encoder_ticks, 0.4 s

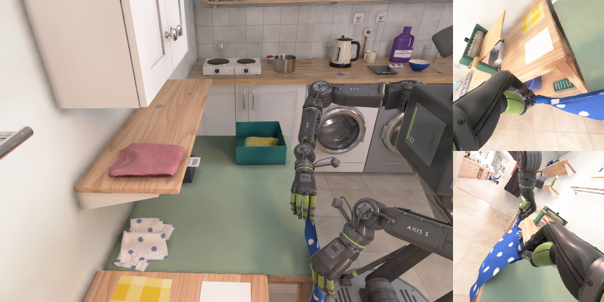R joints 87 22 -114 94 10 8 76, 440 120 951, 1 50 -86, 18 85 50, 0, tips 15 40 124, 21 51 126, 4 48 125, -13 46 122, -28 49 109. L joints 89 72 -106 122 43 -73 78, 443 353 937, -7 12 -99, -94 -34 2, 0, tips 16 -43 124, 22 -53 127, 5 -43 124, -12 -47 122, -28 -49 110. Torso joints 460. Base. Camera 648 851 1625, 6 -86 -51, -100 -5 -3
3037,2294,746,3119,2163,2139,2916,0,15,40,124,21,51,126,4,48,125,-13,46,122,-28,49,109,3060,2867,844,3434,2534,1214,2941,0,16,-43,124,22,-53,127,5,-43,124,-12,-47,122,-28,-49,110,460,0,0,2048

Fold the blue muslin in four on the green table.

3045,2344,735,3142,2157,2166,2907,0,21,79,102,19,27,114,5,38,119,-13,47,122,-28,50,109,3081,2831,816,3449,2532,1217,2977,0,20,-80,102,19,-28,114,5,-36,119,-12,-47,122,-28,-50,109,459,0,0,2048
